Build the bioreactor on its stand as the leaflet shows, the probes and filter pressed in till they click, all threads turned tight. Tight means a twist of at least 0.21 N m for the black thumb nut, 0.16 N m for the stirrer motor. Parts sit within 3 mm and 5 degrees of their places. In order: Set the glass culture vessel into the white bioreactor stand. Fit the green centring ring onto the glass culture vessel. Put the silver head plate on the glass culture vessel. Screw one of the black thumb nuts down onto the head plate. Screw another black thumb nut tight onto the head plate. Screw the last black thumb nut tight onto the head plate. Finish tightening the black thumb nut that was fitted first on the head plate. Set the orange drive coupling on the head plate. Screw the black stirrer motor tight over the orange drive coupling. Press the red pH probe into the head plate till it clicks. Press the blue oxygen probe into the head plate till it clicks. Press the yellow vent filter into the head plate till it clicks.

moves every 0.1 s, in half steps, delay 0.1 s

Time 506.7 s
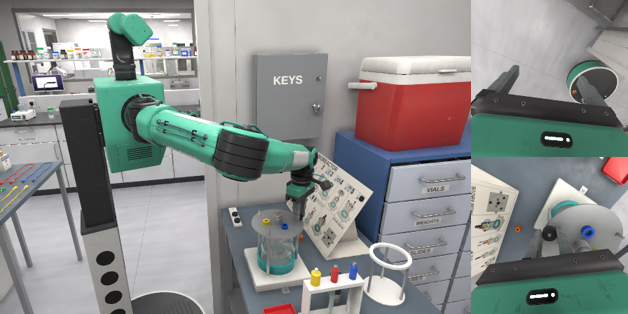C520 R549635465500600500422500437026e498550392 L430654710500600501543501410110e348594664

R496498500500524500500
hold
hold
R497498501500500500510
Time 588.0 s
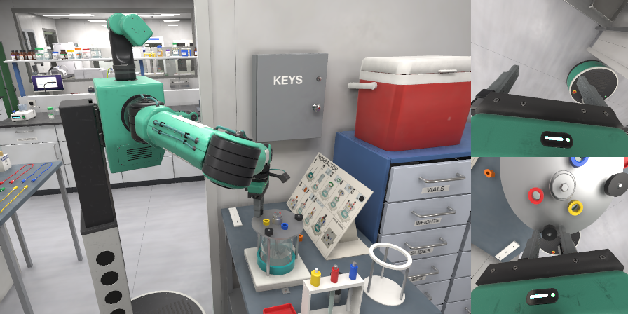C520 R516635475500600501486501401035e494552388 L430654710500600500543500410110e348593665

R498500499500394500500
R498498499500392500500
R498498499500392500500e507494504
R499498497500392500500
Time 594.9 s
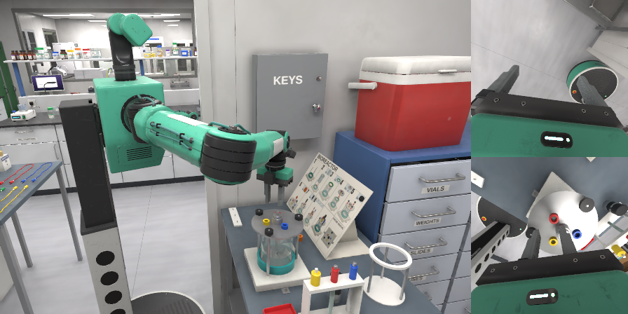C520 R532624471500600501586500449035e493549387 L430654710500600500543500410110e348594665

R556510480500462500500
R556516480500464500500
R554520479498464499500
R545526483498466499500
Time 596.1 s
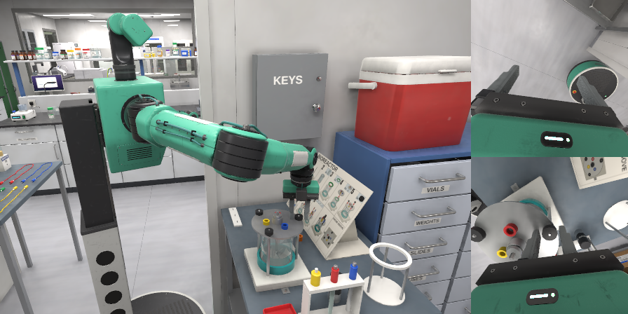C520 R549635465500600500599500488035e498550392 L430654710500600500543500410110e348593665

R498500499500548500500
R498498499500560500500
R498498499500560500500
R498498499500558500500
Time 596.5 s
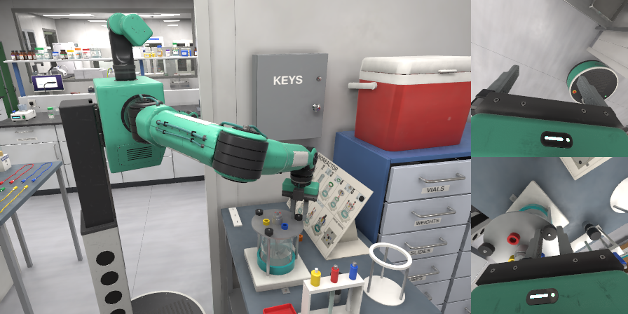C520 R549635465500600500588500452027e498551392 L430654710500600500543500410110e348593665

R498498499500554500500
R498498499500542500500
R499498497500530500500
R499498497500522500500
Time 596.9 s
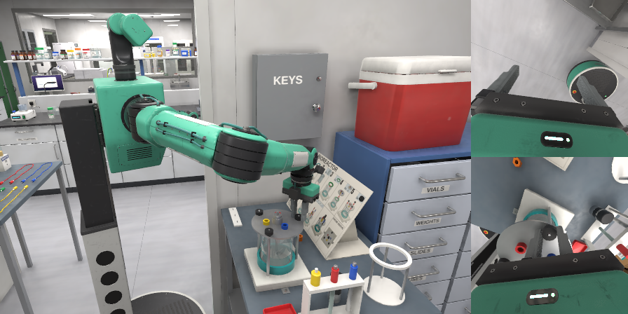C520 R549635465499600500571501429027e498551392 L430654710500600500543500410110e348593665

R499498497500520500500e505494503
R499498497499520497500
R499498497499520497500
R499498497500520500500
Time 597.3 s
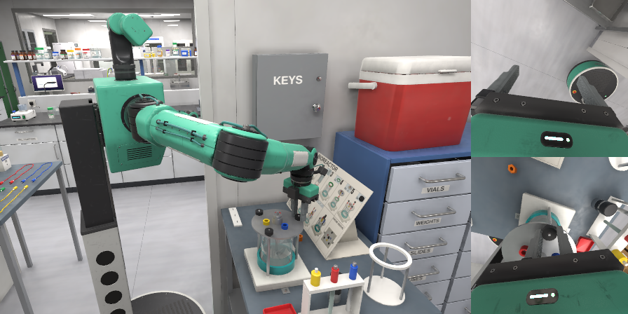C520 R549635465500600500560500420027e498550392 L430654710500600500543500410110e348593665

R499498497500520500500
R499498497500520500500
R498498499500496500500
hold
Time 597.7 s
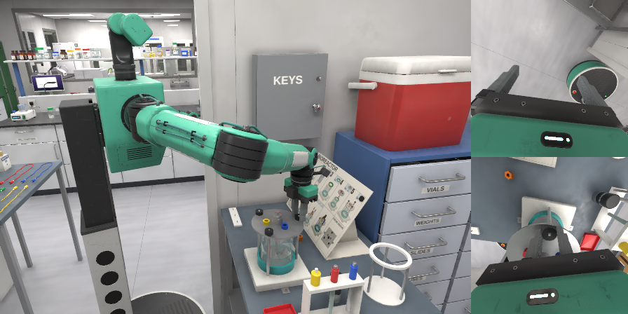C520 R549635465500600500552501415027e498551392 L430654710500600500543500410110e348593665

hold
hold
hold
R499498497500522500500
R499498497500546500500
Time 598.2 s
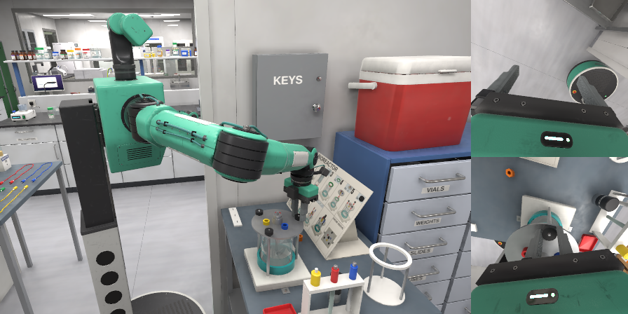C520 R549635465499600500550501414026e498551392 L430654710500600500543500410110e348593665

R499498497500558500500
R499498497500560500500
R499498497498560499500
R497500496498560499500
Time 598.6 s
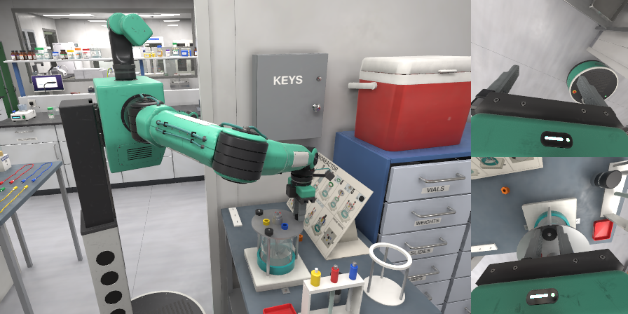C520 R549635466499600500511501401027e498551392 L430654710500600500543500410110e348593665

R497500496499560497500
R499500497501560498500e504496502
R499498497500560500500
R499498497500560500500
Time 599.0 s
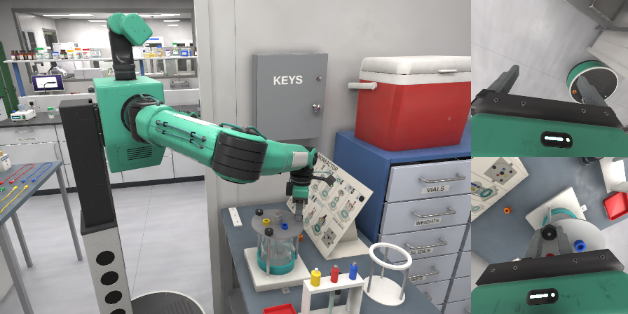C520 R549635466500600501475501403027e498551392 L430654710500600500543500410110e348593665

R499500497498560499500
R497500496498556499500
R497500496500536500500
hold
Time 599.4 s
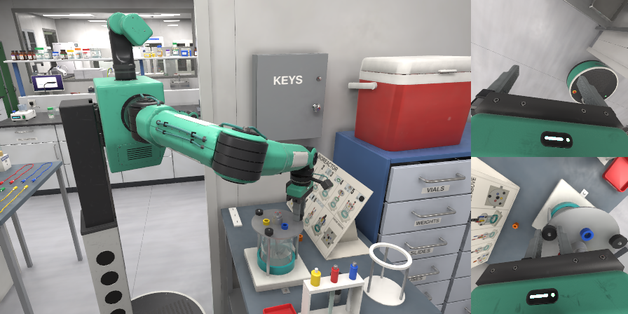C520 R549635466500600501438500422027e498551392 L430654710500600500543500410110e348593664

hold
R497498496500500500510
R497498496500500500509
hold
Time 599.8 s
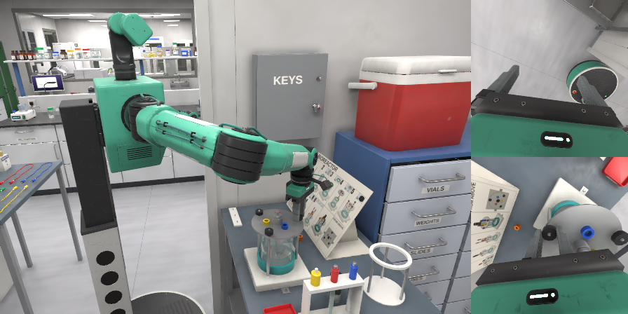C520 R549635465500600501437500422035e498551391 L430654710500600500543500410110e348593665

hold
hold
hold
hold
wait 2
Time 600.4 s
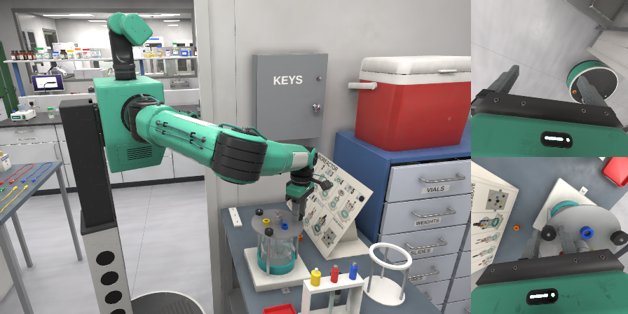C520 R549635465500600501437500422035e498551391 L430654710500600500543500410110e348593665

R500498500
hold
hold
hold
R497480501500502500500
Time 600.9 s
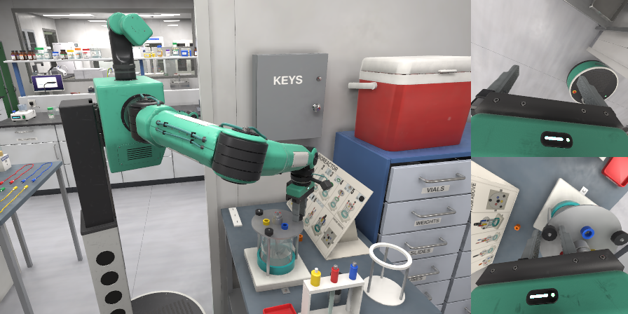C520 R549634466500600501437500422035e498551392 L430654710500600500543500410110e348593664

R501460507500506500500
R507458529498512499500
R514472555500518500497e544490540
R522502578500524500500e562494563
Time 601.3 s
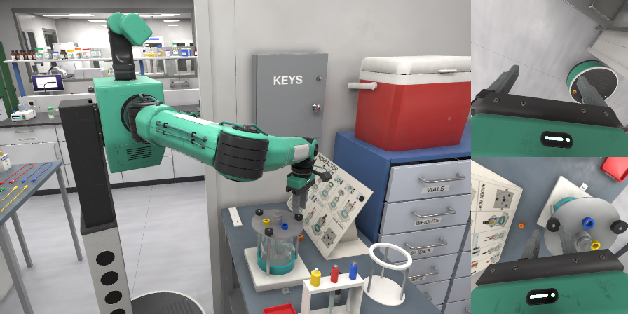C520 R550628470500600500433500426034e499551393 L429654709500600501543501410110e348593665

R529530590500528500500
R527554589500530500500
R523564583501530498500
R519576569499530497500
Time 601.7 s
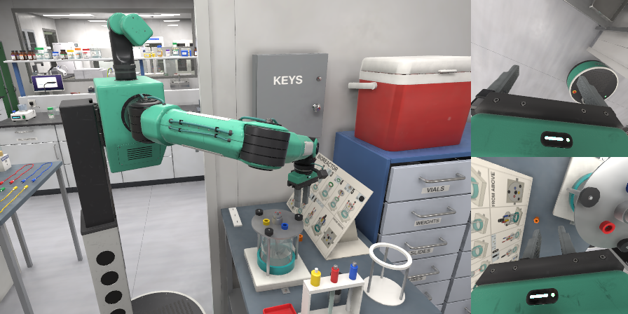C520 R556637490499600500418499443032e515553411 L430654710500600500543500410110e348593665

R517586561501530498500
R515594549501530498500e535540574
R511600535501528498500
R507598522501526498500
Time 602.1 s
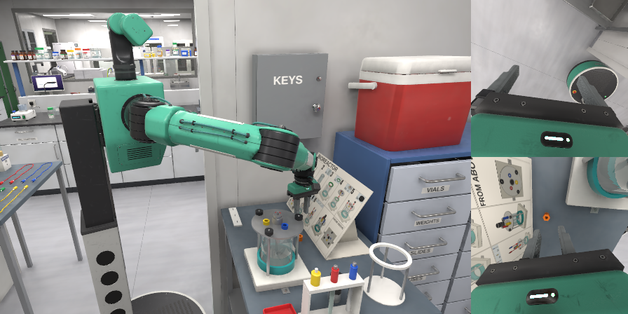C520 R560657501500600500407499462032e522561426 L430654710500600500543500410110e348593664

R502590513501524498500
R503566504501518498500
R500544500501512498500
R499520497
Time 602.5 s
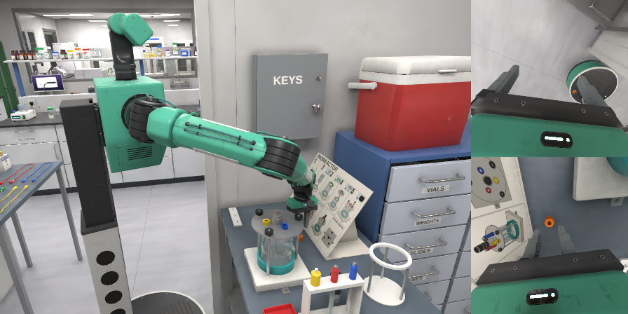C520 R561672503500600500403500476032e524569432 L430654710500600500543500410110e348593665

R496506498500502500500
R499498497
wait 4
R500498496
hold
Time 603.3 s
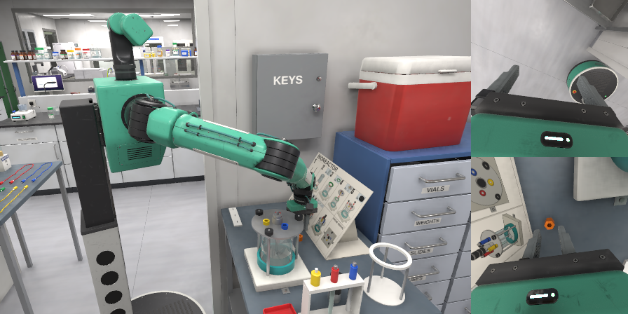C520 R560673503500600500403500476032e524569432 L430654710500600500543500410110e348593665

hold
hold
R498500499500494500500
R496502498500488500500
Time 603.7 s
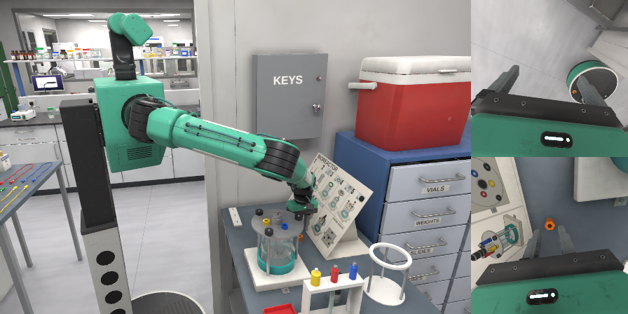C520 R561672503500600500403500476032e524569432 L430654710500600500543500410110e348593665

R497506496500478500500
R498508495500472500500
R499508497500468500500
R499508497500468500500e502502508
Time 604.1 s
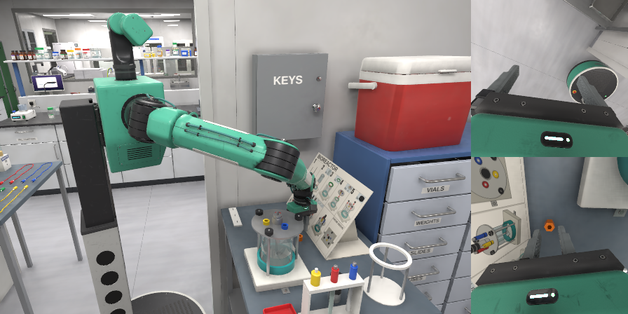C520 R560674503500600500409500458032e524570432 L430654710500600500543500410110e348593665

R499510497500466500500e502500508
R497510496500468500500e502502508
R497518496500474500500e501508510
R499526497500482500500e501514514
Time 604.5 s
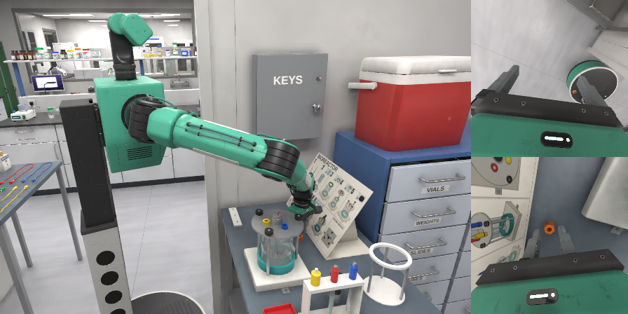C520 R560676503500600500420500440032e524570433 L430654710500600500543500410110e348593665

R499530497
R498526499
R498516499
hold
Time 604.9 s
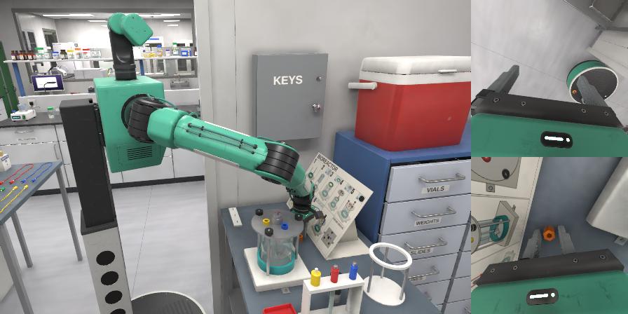C520 R560683503500600499423500436032e524574436 L430654710500600500543500410110e348593665

hold
R497498496503498499468
hold
R499498497500500500500
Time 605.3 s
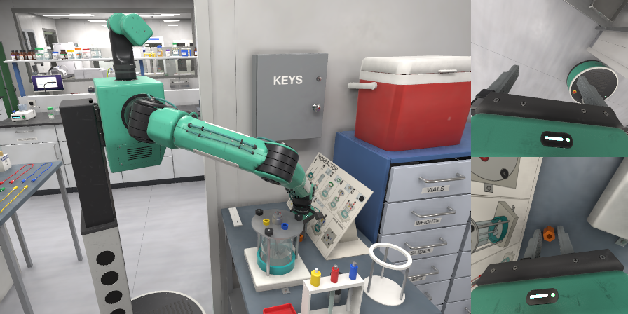C520 R560683502500600500424500435019e524574435 L430654710500600500543500410110e348593665

hold
hold
hold
R499478497500496500500
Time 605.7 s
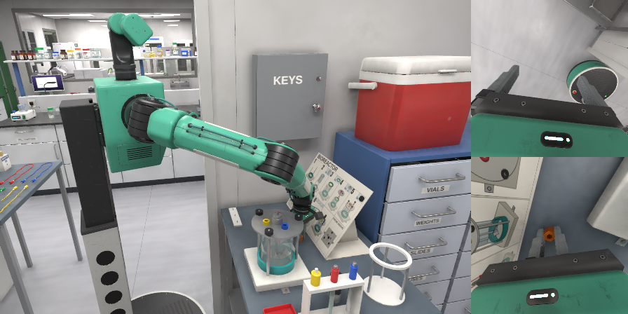C520 R560683503500600500424500435018e524574435 L430654710500600500543500410110e348593665

R497452496500490500500
R497422494500478500500
R491402491500468500500
R486392483500462500500
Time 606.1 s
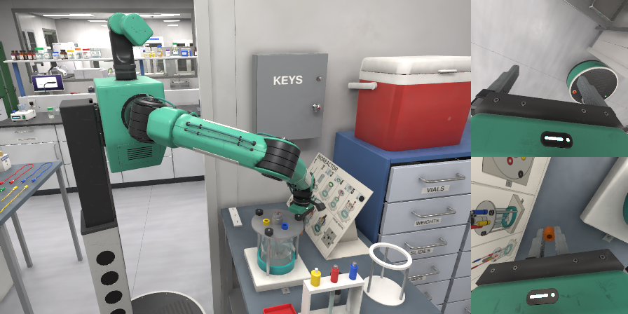C520 R560671502501600500431500427018e524569432 L430654710500600500543500410110e348593665

R481392476499462502500e487442452
R475396466501462503500e481442447
R468400458501462503500e473450440
R460408447499462502500
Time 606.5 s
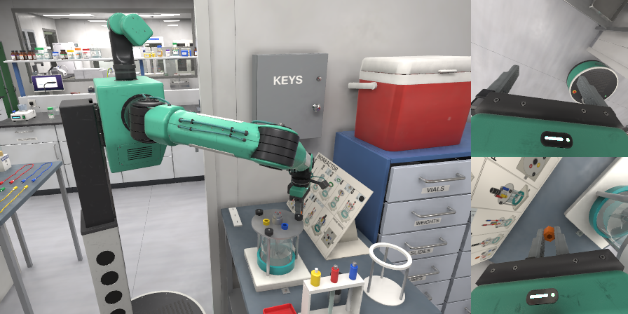C520 R555646495501600501457501410018e519554417 L430654710500600500543500410110e348593665

R455414440499462502500
R450422432499462502500
R446428428499460502500
R443436424499460502500
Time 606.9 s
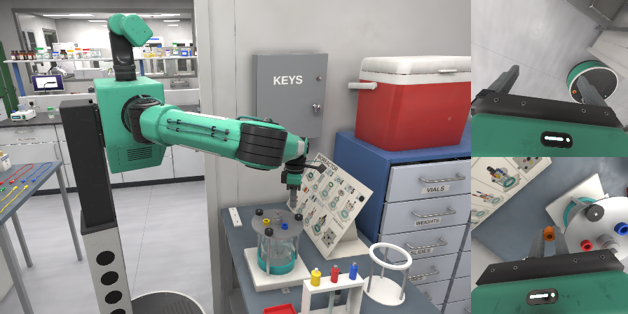C520 R546632484501600500480500402018e510550405 L430654710500600500543500410110e348593665

R444444422499462502500
R444462422499466502500
R446480428499468502500
R458496443500476500500
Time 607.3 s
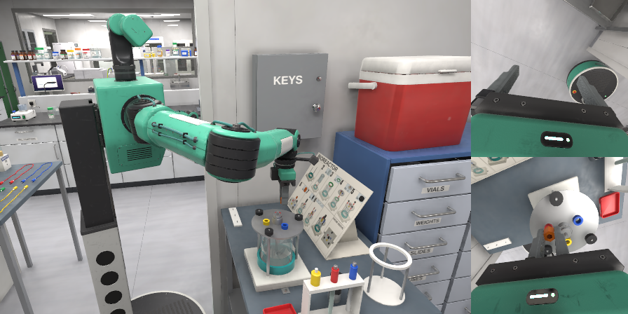C520 R535622469500600500507500400018e494549389 L430654710500600500543500410110e348594665

R472504462500484500500
R485504481
hold
hold
